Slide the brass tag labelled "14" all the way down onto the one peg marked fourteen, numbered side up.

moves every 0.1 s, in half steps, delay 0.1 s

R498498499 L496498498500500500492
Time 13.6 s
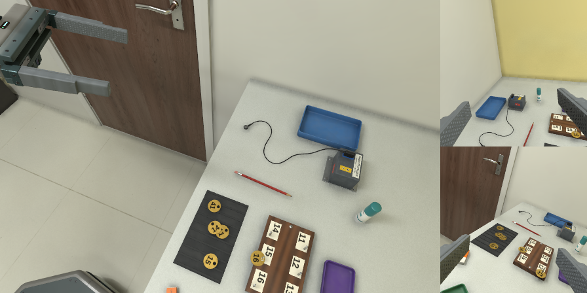C557 R503619213504530595599487500128e433647125 L458575342597525499500495400128e326580391

L499504497e512518498
L506510492501500503500e533552499
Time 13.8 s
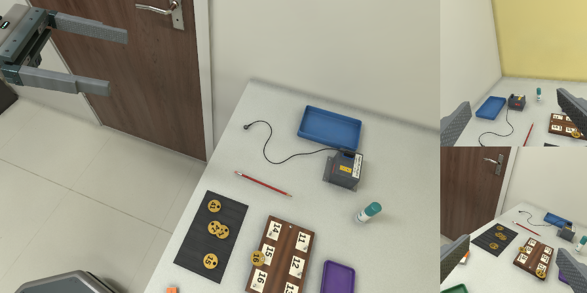C557 R503619213504530595599487500128e433647125 L459575342597525499500495400120e326580391

L511518485500502504500e550572495
L515520480502504505500e554568495
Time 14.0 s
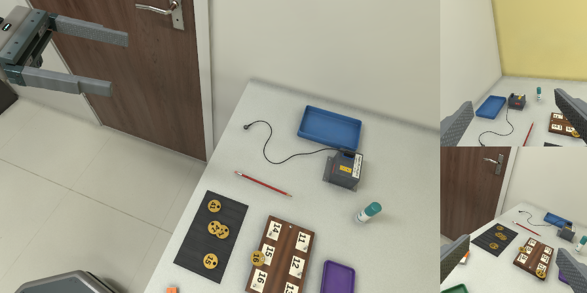C557 R503619213504530595599487500128e433647125 L459576342597525499500495400120e328582391

R499500497 L518528477501504507492e554558495
L533546464502504510500e580572490
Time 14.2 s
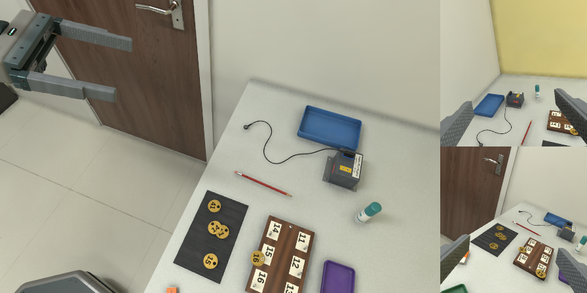C557 R503620213504530595599487500128e433646125 L461578340596527498499496400112e332588390

L548568449502506516492e610588481
L562586435505508519500e630598470
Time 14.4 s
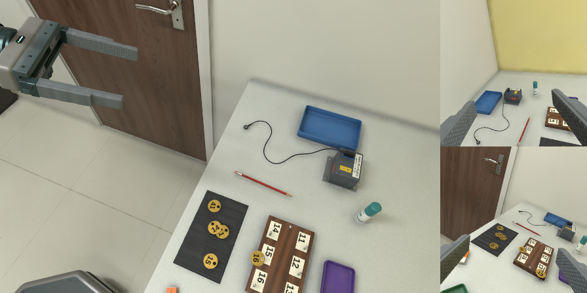C557 R503619213504530595599487500128e433647125 L463582338595530497498496400104e337593390

L566594430504510521492e629588461
R498498499 L564596431506510522500e617580458
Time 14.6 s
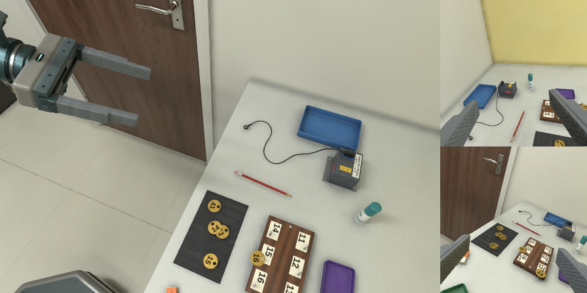C557 R503620213504530595599487500128e433647125 L469590332593536495496497400096e347601388

L560596434504510521492
L558598435504510521500
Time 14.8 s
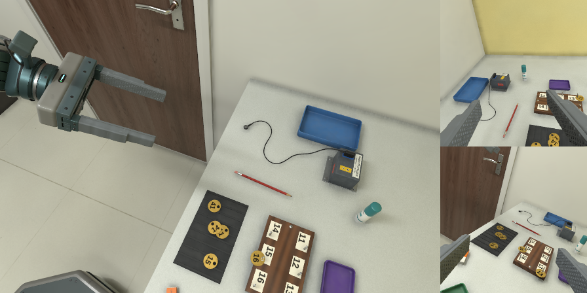C557 R503620213504530595599487500128e433647125 L475598327591541493493498400088e357608385

L558600435504508521492
L556604439504508521500
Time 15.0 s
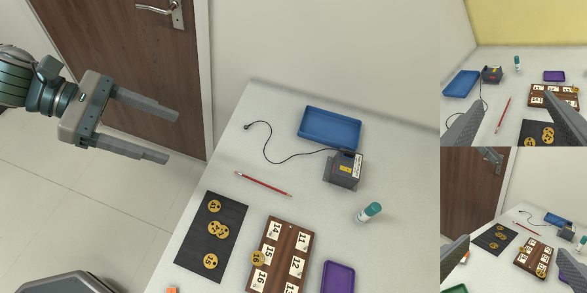C557 R503619213504530595599487500128e433647125 L480607322588547491491499400080e365613381

L555606441506508522492e575552447
L552608444506508522500e566550446
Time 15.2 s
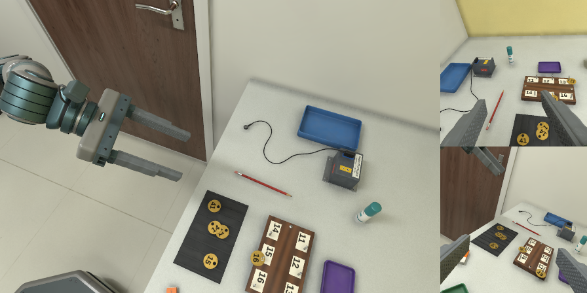C557 R503619213504530595599487500128e433647125 L485615317585552490488499401072e372618377

L549610445504510521492e560546445
L545612450504510521500e552542448
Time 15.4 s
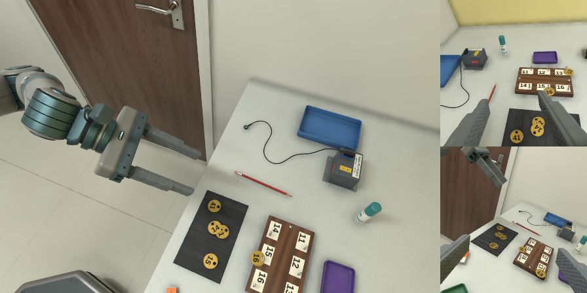C557 R503619213504530595599487500128e433647125 L489625312581558489486500401064e378622373

L542616453504510521492
L537618459504508521500
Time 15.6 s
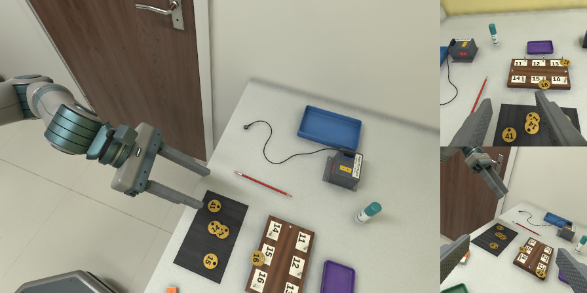C557 R503620213504530595599487500128e433647125 L494634308577563487483500401056e382626368

L533620464504508521500
L522614473505508519500
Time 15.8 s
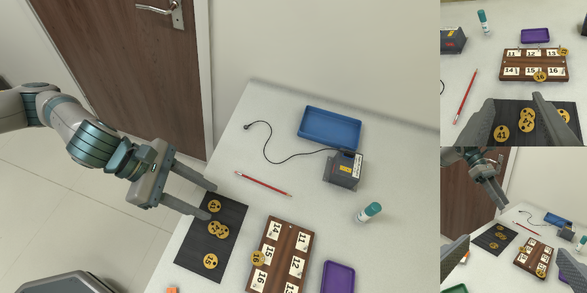C557 R503620213504530595599487500128e433647125 L497644304572568486481500402056e386628365

L515604480504508517500e518528467
L505586487503506514500
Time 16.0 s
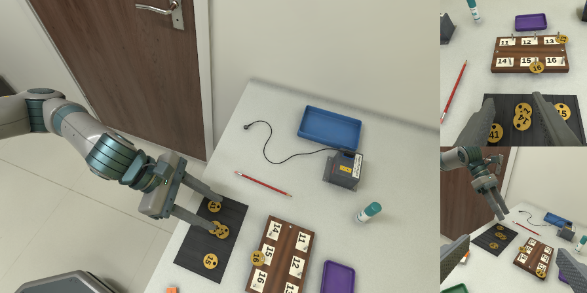C557 R503620213504530595599487500128e433647125 L499654302568572485478500402056e388631362

L501566492502504510500
L499540497
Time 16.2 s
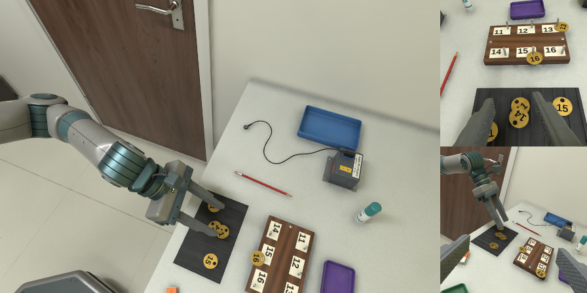C557 R503620213504530595599487500128e433647125 L500662301564575484476500403056e389633359

L498518499501500503500
hold
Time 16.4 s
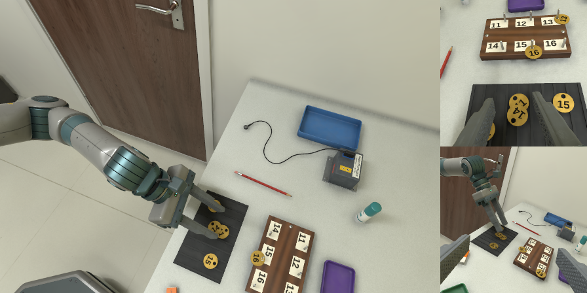C557 R503620213504530595599487500128e433647125 L500665301563576484476500403056e389634358

hold
hold
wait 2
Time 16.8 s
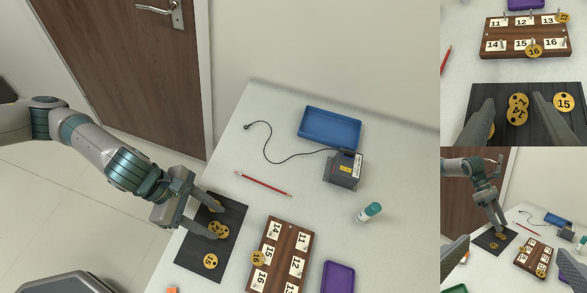C557 R503620213504530595599487500128e433647125 L500665301563576485476500403056e389634358

L496496500
hold
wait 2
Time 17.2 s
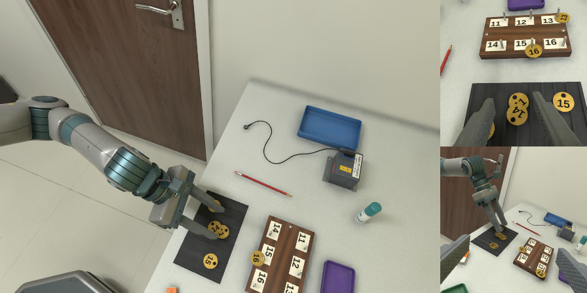C557 R503620213504530595599487500128e433647125 L500665301563576485476500403056e389634358

hold
L498512499500500500485
L499524497
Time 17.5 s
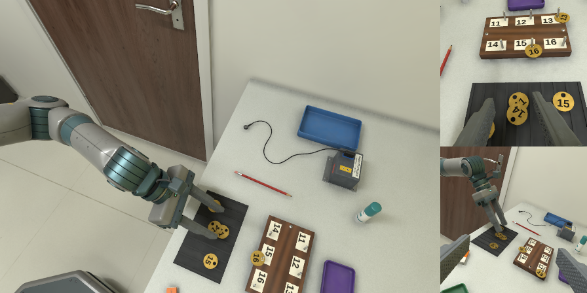C557 R503620213504530595599487500128e433647125 L500665301563576485476500403056e389634358

L499532497
L499530497
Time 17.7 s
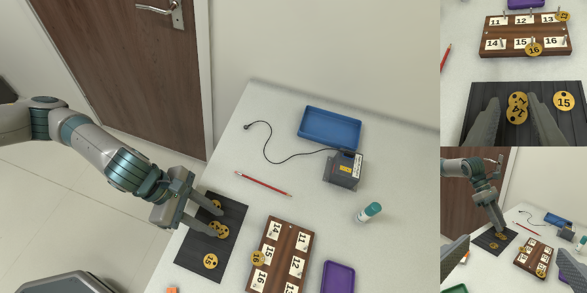C557 R503620213504530595599487500128e433647125 L500667300563576485476500403041e389635358

L498524499
L498520499
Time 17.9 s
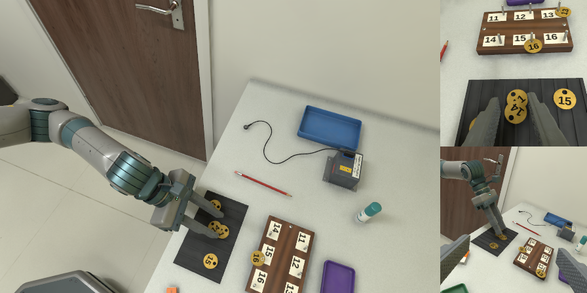C557 R503620213504530595599487500128e433647125 L500670300563576485476500403041e388636357

L498514499
hold
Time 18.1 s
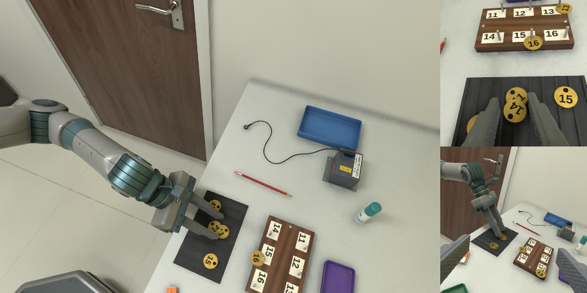C557 R503620213504530595599487500128e433647125 L500672300563576485476500403041e388636357

L497504501
hold
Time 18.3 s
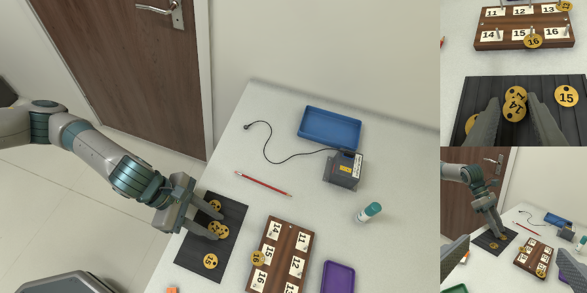C557 R503620213504530595599487500128e433647125 L500673300563576485476500403041e388637357

L497498501500500500490
hold
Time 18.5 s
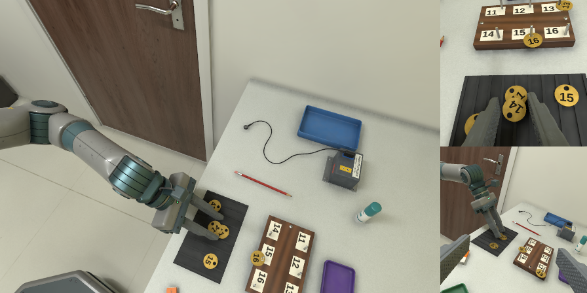C557 R503620213504530595599487500128e433647125 L500673300563576485476500403041e387637357

hold
hold
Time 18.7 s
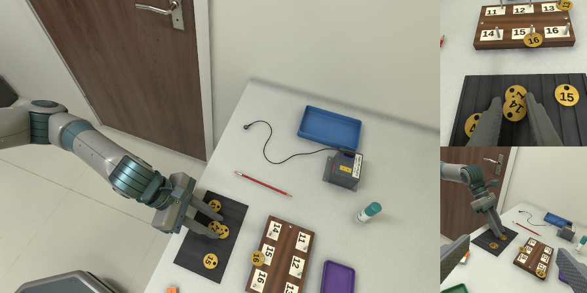C557 R503620213504530595599487500128e433647125 L500673300563576485476500403034e387637357

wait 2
L500490500
L502478501
L510456498499500502500
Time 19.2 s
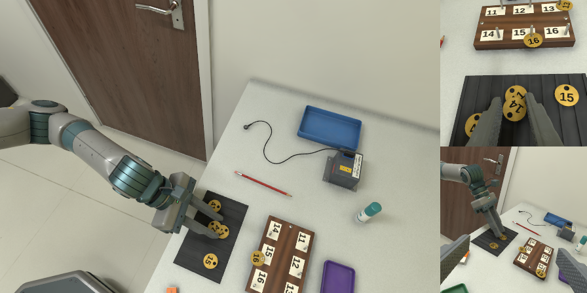C557 R503620213504530595599487500128e433647125 L500673300563576485476500403034e388637357

L519438495501500503500
L547422487502498505500e573468477
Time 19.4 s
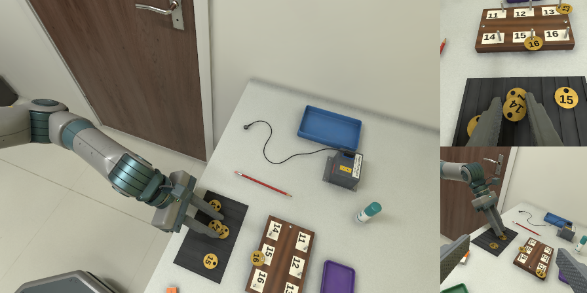C557 R503620213504530595599487500128e433647125 L500670300563576485476500403034e389636357

L572422483504498506500e596462458
L599434477503496508500
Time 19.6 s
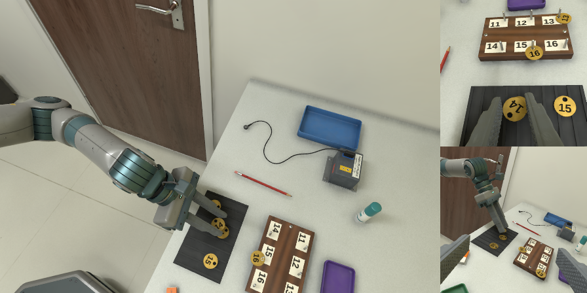C557 R503619213504530595599487500128e433647125 L503664300562577485476500403034e393633357

L613454474505496509500
L616480473504496506500
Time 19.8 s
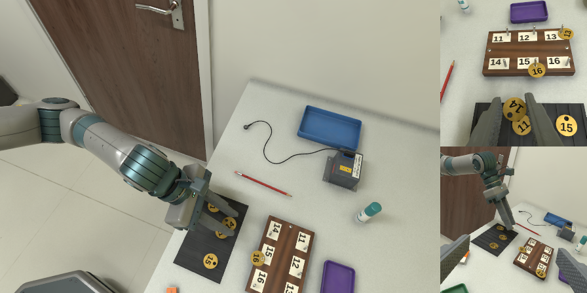C557 R503620213504530595599487500128e433647125 L511658298560579486477501403034e402630352

L611500473504496506500
L591520480
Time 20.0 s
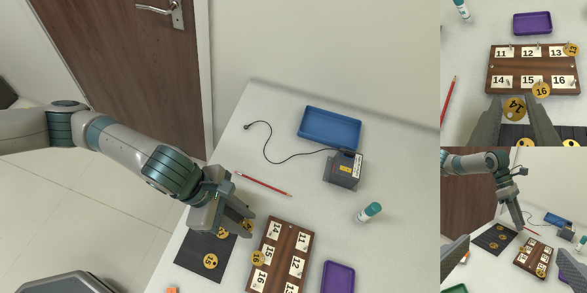C557 R503620213504530595599487500128e433647125 L521656296558581488478501402034e412625346

L570532484504498502500
L541534491
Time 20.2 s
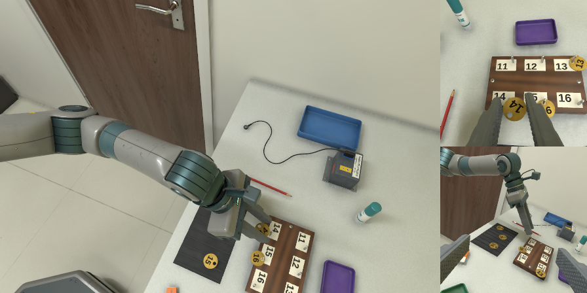C557 R503620213504530595599487500128e433647125 L530657294556582489479501402034e419623340

L519528495
L506518502
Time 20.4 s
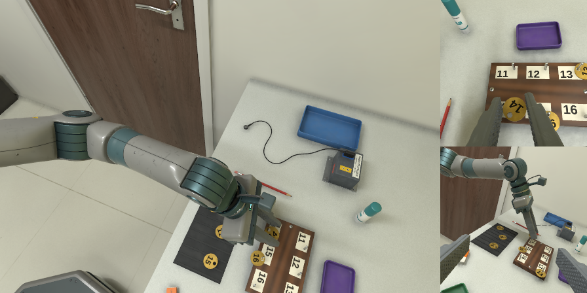C557 R503620213504530595599487500128e433647124 L534660292556582490479502402034e421622336

hold
hold
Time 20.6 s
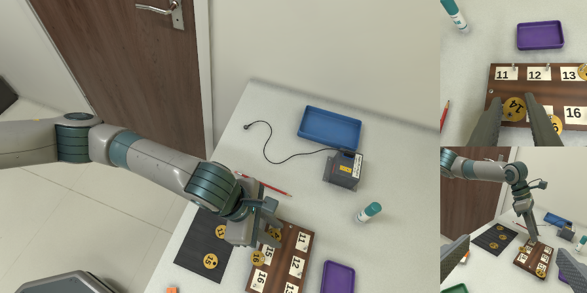C557 R503620213504529595599487500128e433647124 L535662292556582490479503402034e422623335

hold
hold
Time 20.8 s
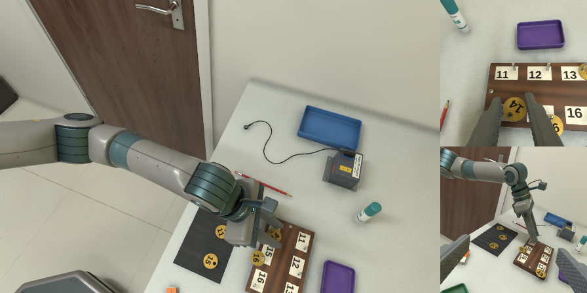C557 R503620213504530595599487500128e433647124 L535663292557582490479503402034e422623335

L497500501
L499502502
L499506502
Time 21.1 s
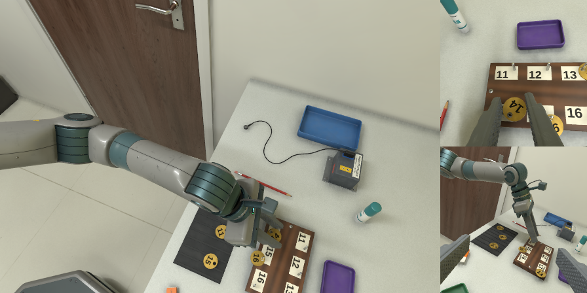C557 R503620213504530595599487500128e433647124 L535663292557582490479503402034e422623335

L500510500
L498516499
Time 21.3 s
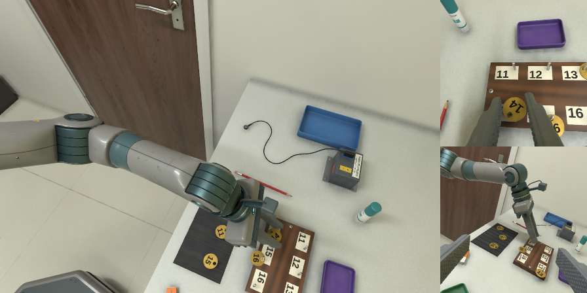C557 R503620213504530595599487500128e433647124 L536664293557582490479503402034e421624335

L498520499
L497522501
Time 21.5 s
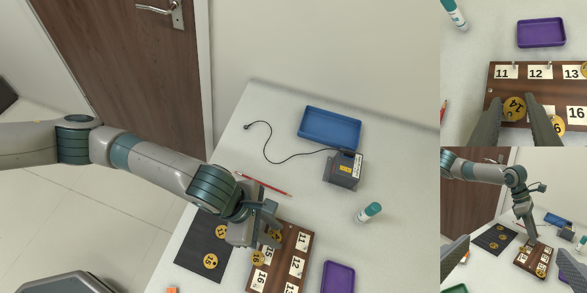C557 R503620213504530595599487500128e433647124 L536665293556582490479503402031e421624335

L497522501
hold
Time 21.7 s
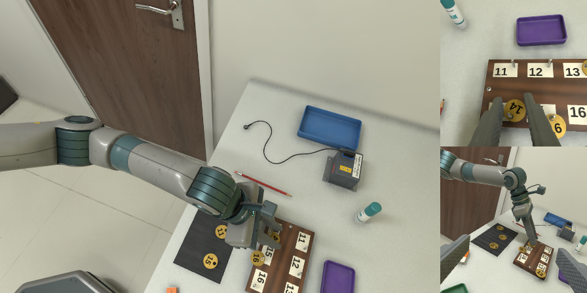C557 R503620213504530595599487500128e433647125 L536667292557582490479503402031e421625335

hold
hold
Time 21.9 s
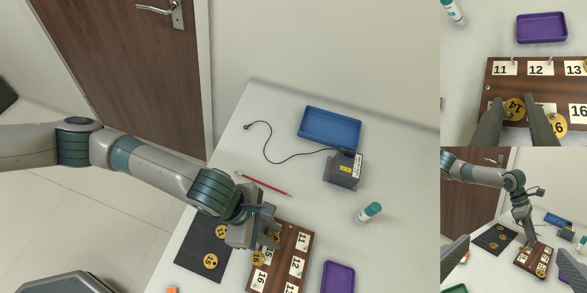C557 R503620213504530595599487500128e433647125 L536669293557582490479502402031e421625334

L497498501500500500510
hold
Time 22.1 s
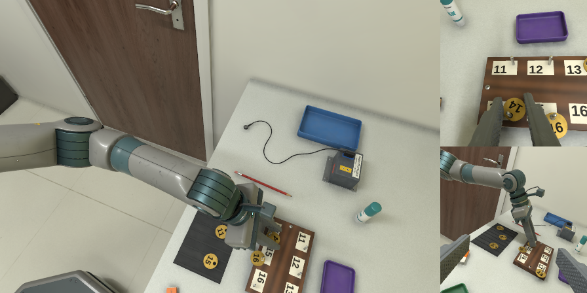C557 R503620213504529595599487500128e433647125 L536669292557582490479503402031e421625334

hold
hold
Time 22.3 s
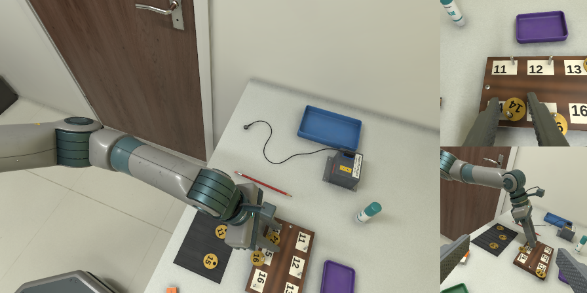C557 R503620213504529595599487500128e433647124 L536669293556582490479503402041e421625334

L497496501
L497484501
L496470500
L490446502
